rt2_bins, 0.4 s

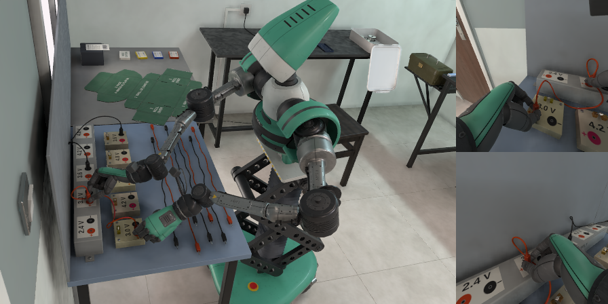R 709 143 75, 62 28 -73, 62 -75 24, 0, tips 26 39 122, 16 57 125, 7 45 63, -10 43 56, -22 42 51. L 581 274 45, 47 -41 -78, -76 -65 -11, 0, tips 23 -39 122, 16 -59 125, 6 -45 62, -11 -43 56, -22 -42 50. Base. Camera 677 1140 972, -29 -76 -58, -95 28 12

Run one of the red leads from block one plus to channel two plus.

0 125 128 127 128 128 128 255 128 116 137 125 140 137 128 127 132 128 128 131 128 126 130 128 129 136 128 128 128 255 130 138 132 126 114 134 128 128 128 128 128 128 128 128 128 128 128 128
